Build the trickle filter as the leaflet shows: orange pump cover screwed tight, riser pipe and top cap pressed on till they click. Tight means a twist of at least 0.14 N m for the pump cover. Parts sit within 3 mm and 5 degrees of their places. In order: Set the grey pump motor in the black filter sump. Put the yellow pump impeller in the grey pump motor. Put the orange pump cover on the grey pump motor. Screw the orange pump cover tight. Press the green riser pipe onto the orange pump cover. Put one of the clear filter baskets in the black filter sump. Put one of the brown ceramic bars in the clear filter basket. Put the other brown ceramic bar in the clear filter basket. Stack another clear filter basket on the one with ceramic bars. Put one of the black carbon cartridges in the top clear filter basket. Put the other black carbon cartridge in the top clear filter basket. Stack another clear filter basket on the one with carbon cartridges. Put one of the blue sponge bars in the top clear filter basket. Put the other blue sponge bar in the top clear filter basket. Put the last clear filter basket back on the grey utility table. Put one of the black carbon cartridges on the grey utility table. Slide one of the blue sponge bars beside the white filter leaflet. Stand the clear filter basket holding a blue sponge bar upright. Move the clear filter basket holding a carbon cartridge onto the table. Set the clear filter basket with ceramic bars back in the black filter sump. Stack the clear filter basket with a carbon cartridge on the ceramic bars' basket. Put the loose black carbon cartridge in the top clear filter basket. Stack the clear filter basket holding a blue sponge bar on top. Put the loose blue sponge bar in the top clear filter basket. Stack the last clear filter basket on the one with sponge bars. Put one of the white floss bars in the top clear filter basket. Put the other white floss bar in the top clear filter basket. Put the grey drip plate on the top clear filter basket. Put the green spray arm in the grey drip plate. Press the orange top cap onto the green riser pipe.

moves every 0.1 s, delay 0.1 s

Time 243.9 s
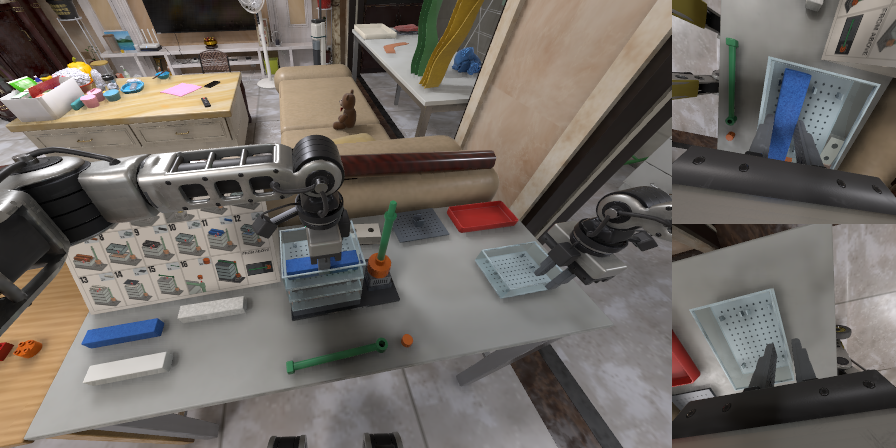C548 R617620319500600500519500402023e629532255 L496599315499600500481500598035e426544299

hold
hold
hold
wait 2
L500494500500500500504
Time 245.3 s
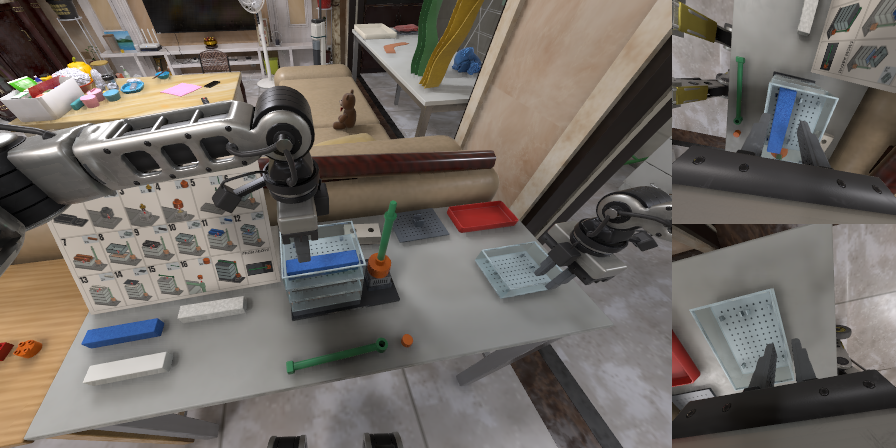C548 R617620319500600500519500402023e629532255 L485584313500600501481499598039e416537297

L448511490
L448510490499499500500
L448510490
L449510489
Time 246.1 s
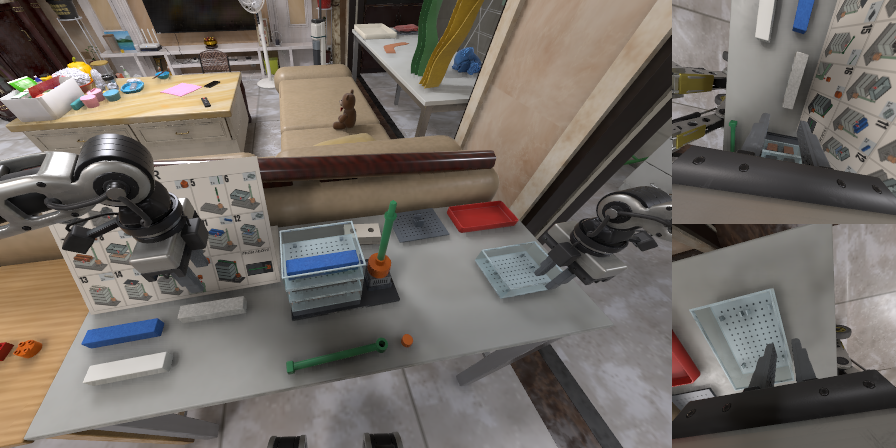C548 R617620319500600500519500402023e629532255 L440593304500600500481500598039e381537263

L449514490
L450517490
L451521490500500500500
L453524491
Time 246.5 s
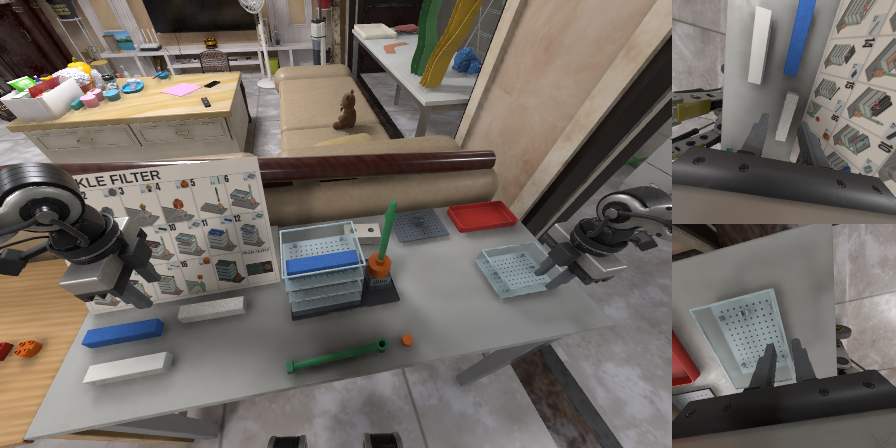C548 R617620319500600500519500402023e629532255 L418599299500600500481500598039e374533244

L454526491
L455528491
L457529491
L463528492
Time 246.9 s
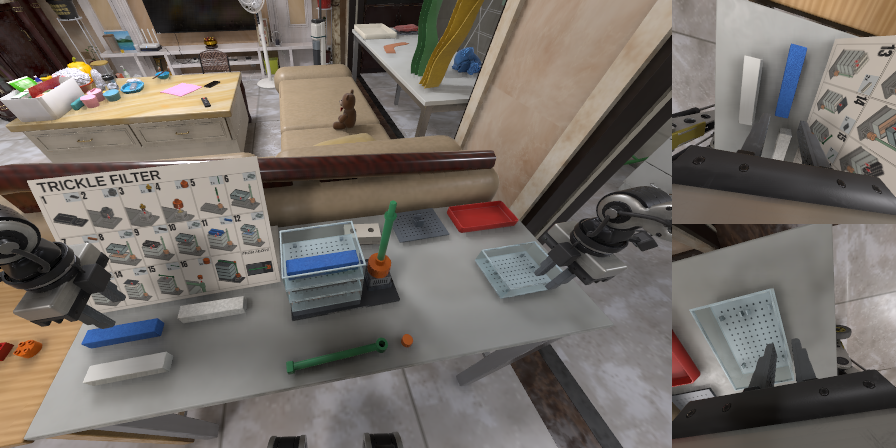C548 R617620319500600500519500402023e629532255 L398611295500600500481500598039e372530233

L471526494
L483521497
L494516499
L499509500
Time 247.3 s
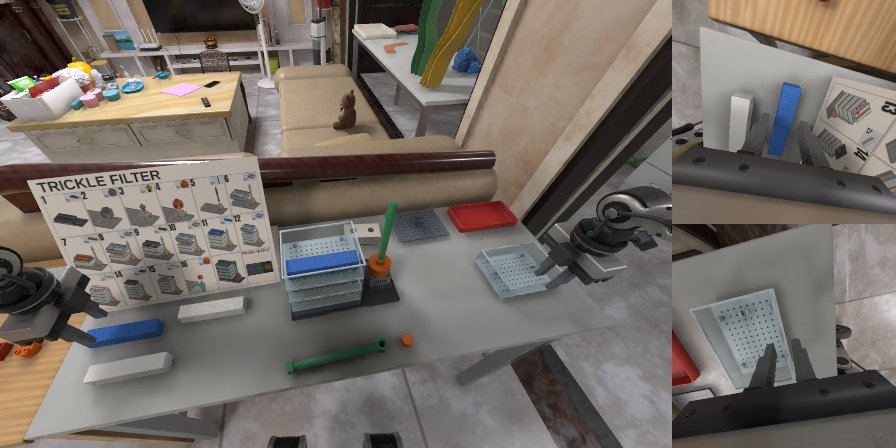C548 R617620319500600500519500402023e629532255 L386622292500600500481500598039e372530232

hold
hold
hold
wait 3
L500503501
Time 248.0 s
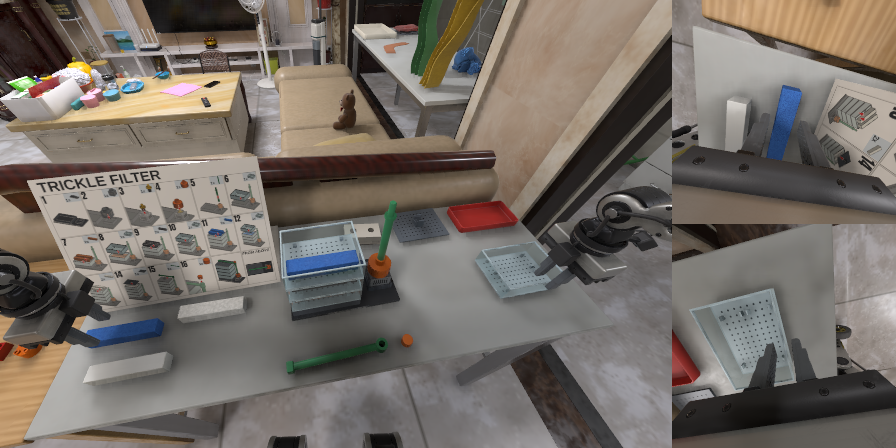C548 R617620319500600500519500402023e629532255 L385624292500600500481500598039e372531232

L500508502
L500514501
L500516501
L500513500
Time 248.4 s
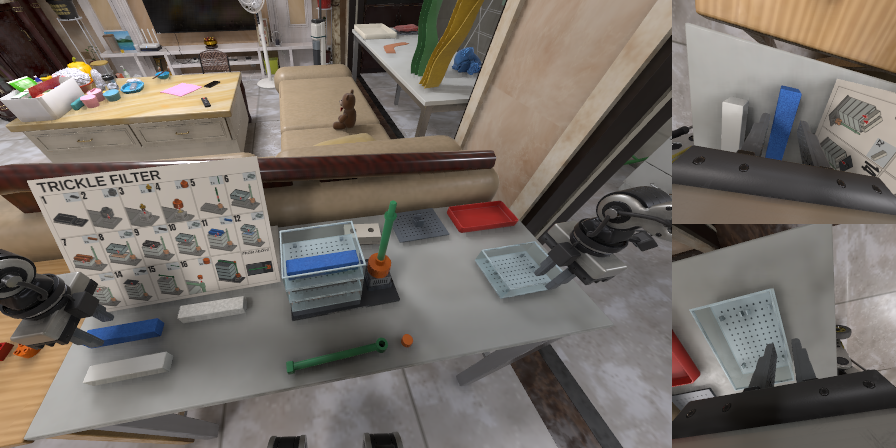C548 R617620319500600500519500402023e629532255 L385627293500600500481500598039e372532234

L501509500
hold
L500501500
hold
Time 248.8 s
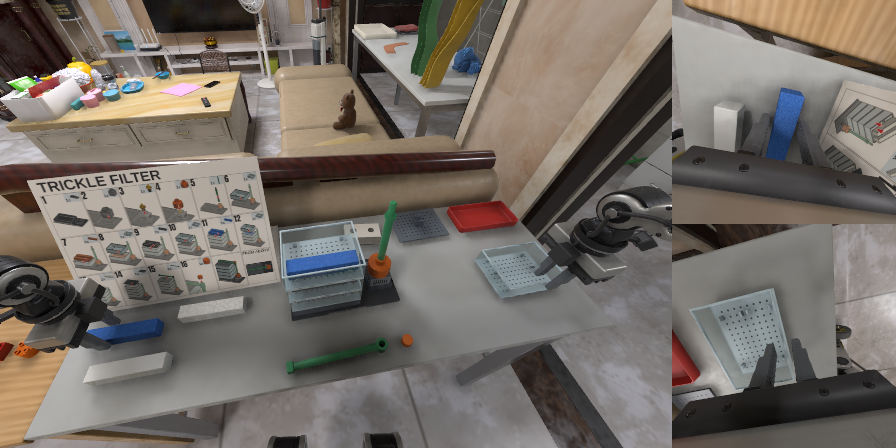C548 R617620319500600500519500402023e629532255 L386631293500600500481500598039e373534236

L499500500500500500461
hold
L500500500
hold
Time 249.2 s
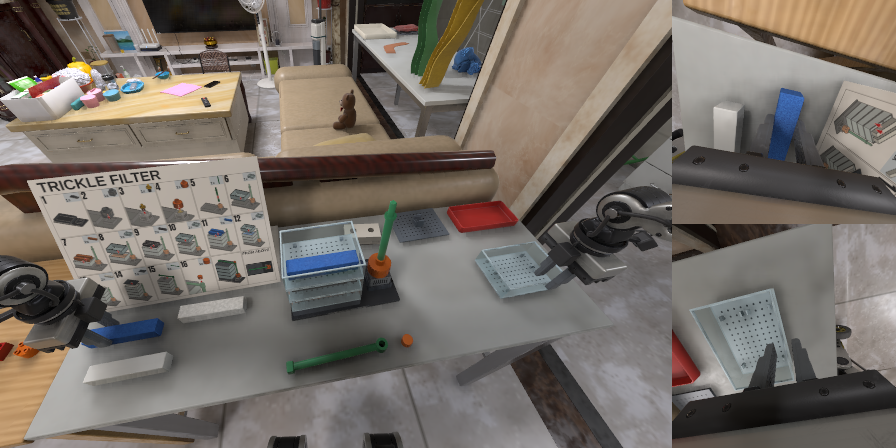C548 R617620319500600500519500402023e629532255 L385631293500600500481500598028e373534236

L500497500
L500493500
L500485500
L500477500
L500476500
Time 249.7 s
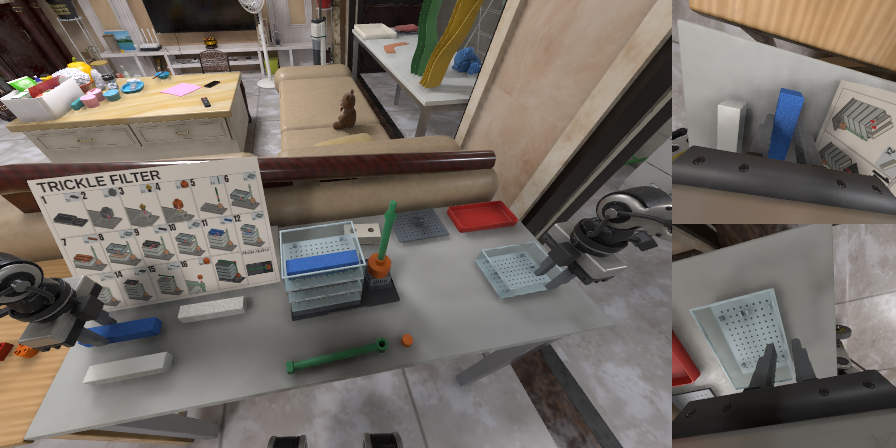C548 R617620319500600500519500402023e629532255 L385628293500600500481500598028e373533234

L500483500
L500490500
hold
hold
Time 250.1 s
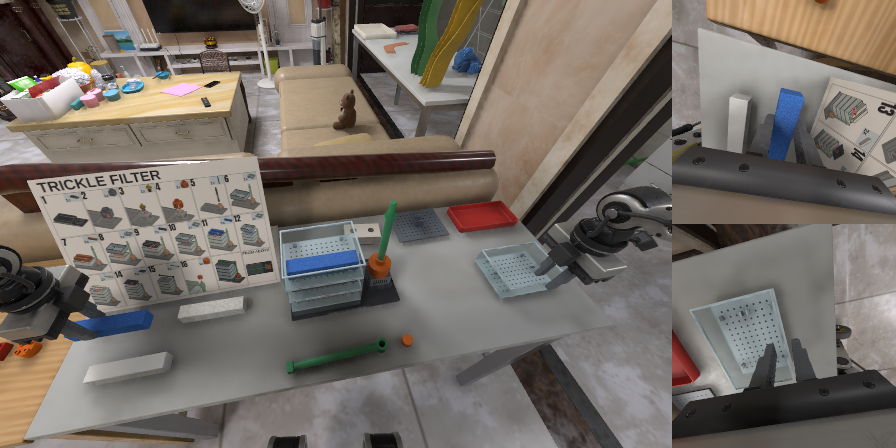C548 R617620319500600500519500402023e629532255 L385620293500600500481500598028e372530231

hold
L505495502
L511489504
L520478506
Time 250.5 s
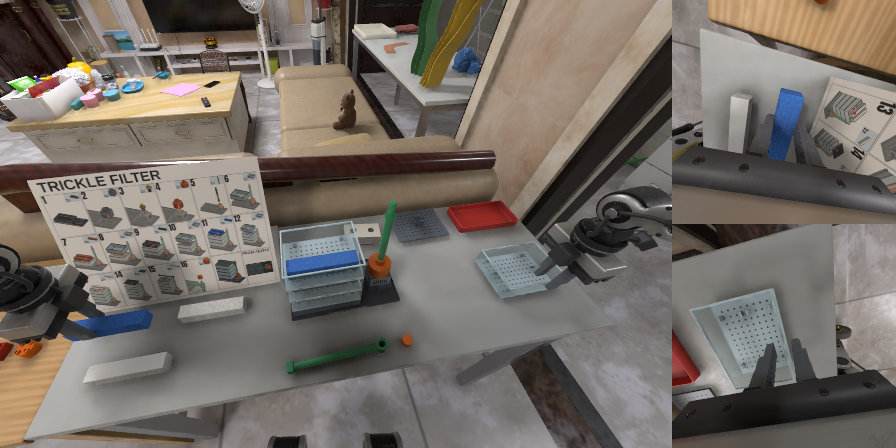C548 R617620319500600500519500402023e629532255 L386619293500600500481500598028e372530231

L528470508
L533463511
L536461512
L538461512
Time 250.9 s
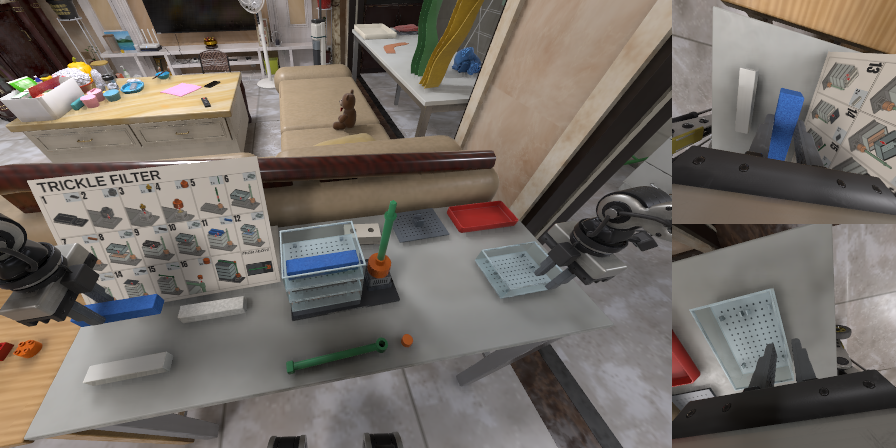C548 R617620319500600500519500402023e629532255 L397607297500600500481500598028e372530233

L540463512e502503525
L543467513e505503533
L547473515e508504540
L550481516
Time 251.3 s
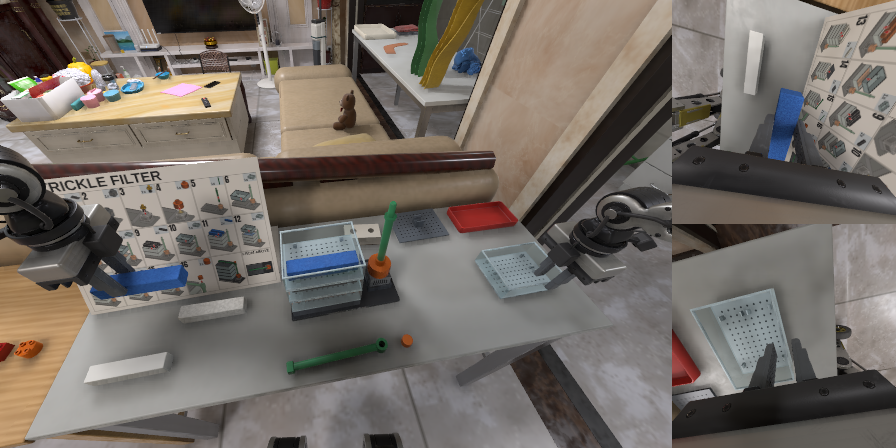C548 R617620319500600500519500402023e629532256 L415591302500600500481500598028e374531243

L552486516
L553491517
L553494517
L553494517
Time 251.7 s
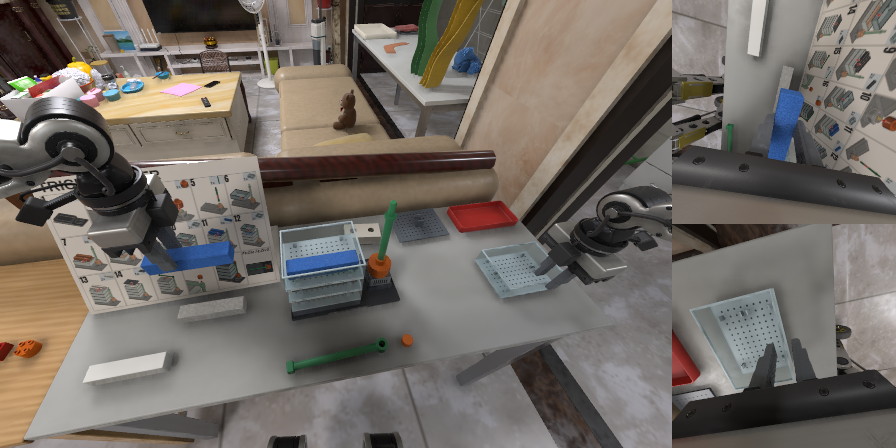C548 R617620319500600500519500402023e629532255 L437584309500600500481500598028e381534264

L554494517
L554494517
L553495517
L553495517
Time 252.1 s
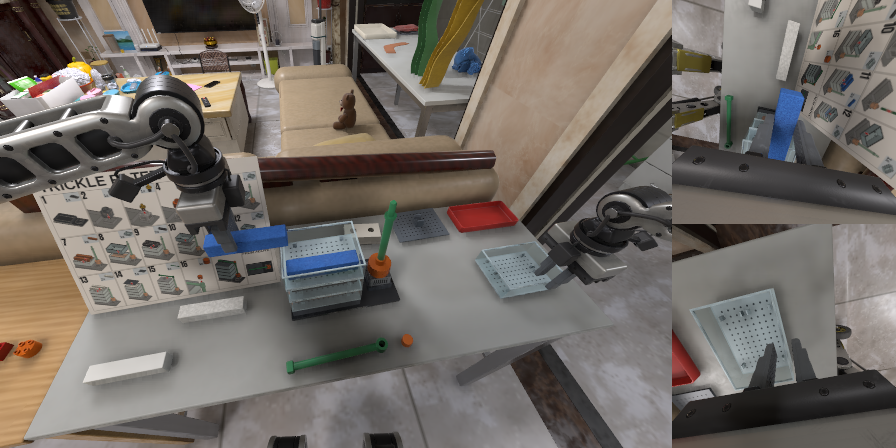C548 R617620319500600500519500402023e629532255 L460582316500600500480500598028e396536284

L552495516
L545499514
L536504511
L521510507
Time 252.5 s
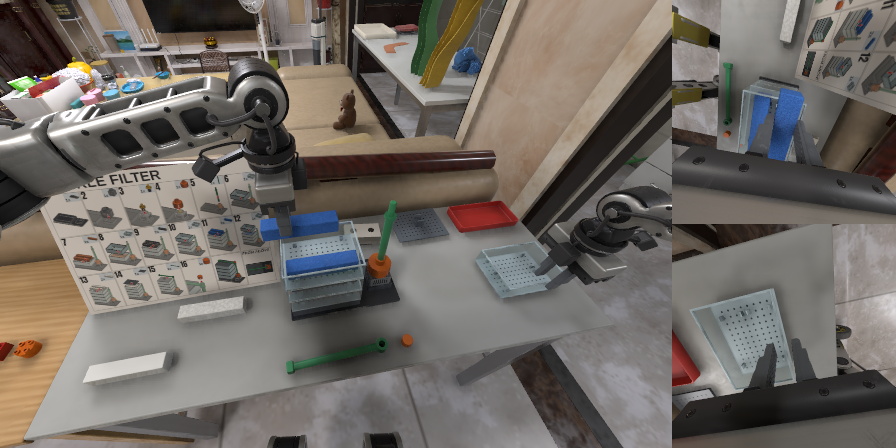C548 R617620319500600500519500402023e629532255 L480580323500600500481500598028e416536297

L507513503
L501509501
hold
hold
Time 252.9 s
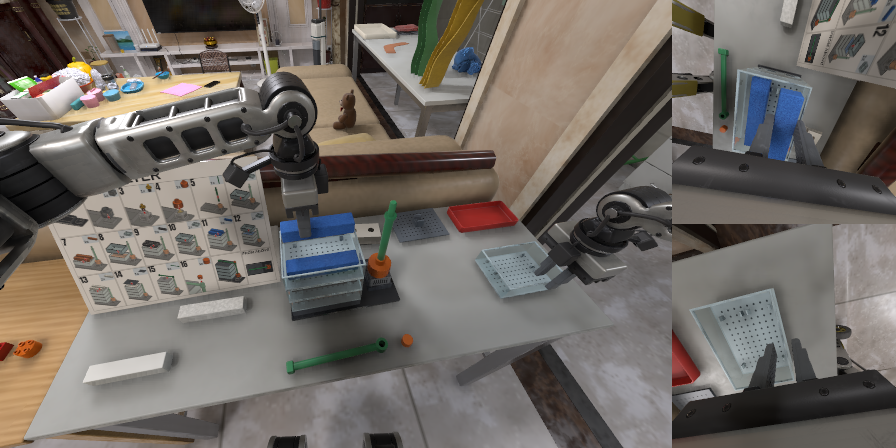C548 R617620319500600500519500402023e629532255 L487584325500600500480500598028e421538299

hold
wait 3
L499505500
L499511500
L500518500
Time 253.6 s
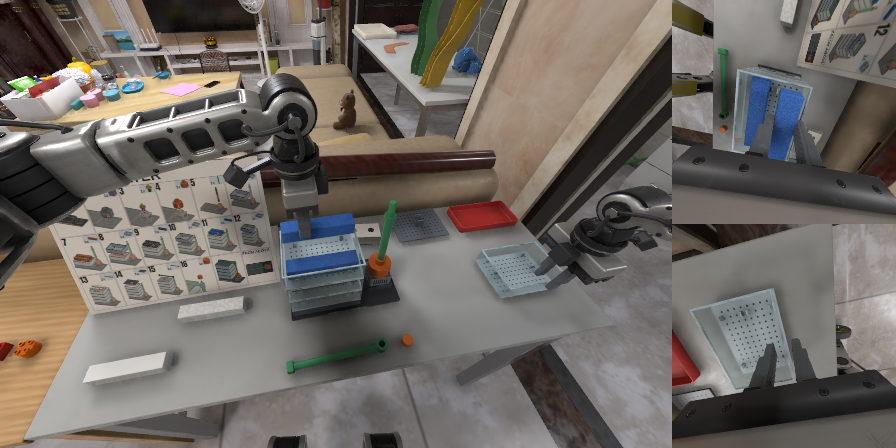C548 R617620319500600500519500402023e629532255 L487585325500600500481500598028e421538299

R500501500 L500521500
R500505500 L500520500
R500510500 L500516500
R500515500 L500513500
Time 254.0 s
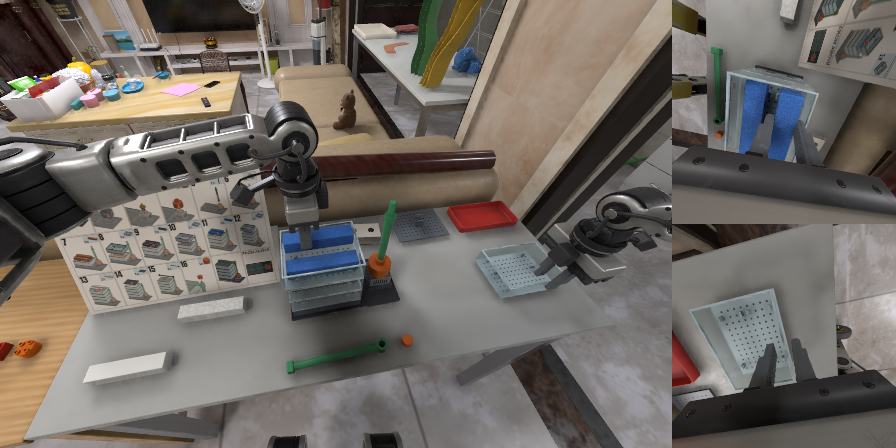C548 R617621319500600500519500402023e629532256 L487593325500600500481500598028e420542298

R500519500 L500509500
R500516500 L500507500
R500510500 L500506500500500501500
R500504500 L499504500
